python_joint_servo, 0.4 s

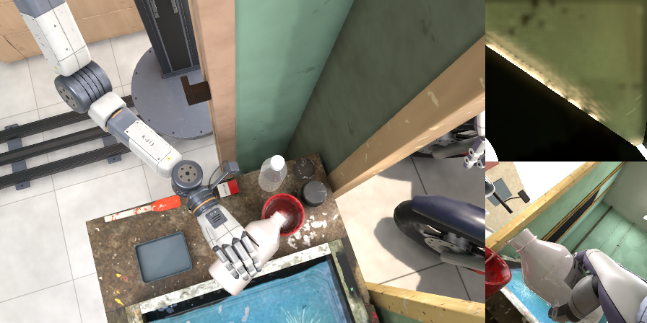R joints 28 3 -37 68 -84 -15 95, 726 12 163, 81 17 -56, 50 27 82, 74, tips 16 1 124, 20 89 125, 4 90 125, -13 92 122, -28 87 110. L joints 56 39 -5 86 39 -103 1, 625 427 409, 0 0 -100, -100 0 0, 96, tips 15 12 123, 21 -106 124, 4 -106 125, -13 -107 122, -28 -104 102. Torso joints 723. Camera 716 -7 1092, -21 8 -97, 30 95 1
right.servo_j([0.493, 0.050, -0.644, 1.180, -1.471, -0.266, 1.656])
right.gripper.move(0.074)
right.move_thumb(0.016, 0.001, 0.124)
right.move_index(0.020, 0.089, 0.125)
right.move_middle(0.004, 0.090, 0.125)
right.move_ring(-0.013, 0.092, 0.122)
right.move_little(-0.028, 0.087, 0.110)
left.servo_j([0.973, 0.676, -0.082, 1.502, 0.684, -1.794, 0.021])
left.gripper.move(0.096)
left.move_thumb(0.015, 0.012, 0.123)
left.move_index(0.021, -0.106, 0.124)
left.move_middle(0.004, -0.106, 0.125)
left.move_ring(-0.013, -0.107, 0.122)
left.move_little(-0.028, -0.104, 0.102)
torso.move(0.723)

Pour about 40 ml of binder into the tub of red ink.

right.servo_j([0.500, 0.064, -0.668, 1.194, -1.434, -0.283, 1.616])
right.gripper.move(0.059)
right.move_thumb(0.016, 0.028, 0.123)
right.move_index(0.020, 0.076, 0.125)
right.move_middle(0.004, 0.083, 0.124)
right.move_ring(-0.013, 0.088, 0.122)
right.move_little(-0.027, 0.087, 0.109)
left.servo_j([0.971, 0.676, -0.080, 1.506, 0.685, -1.794, 0.022])
